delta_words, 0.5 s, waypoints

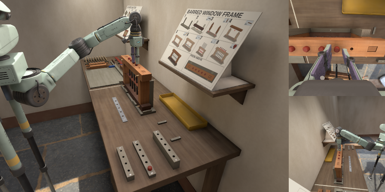R -52 323 1072, 0 100 0, 38 0 -92, 32. Base. Camera 622, 0 48 88, 100 0 0

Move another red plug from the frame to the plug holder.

R down 14 tipaway 0 close 21
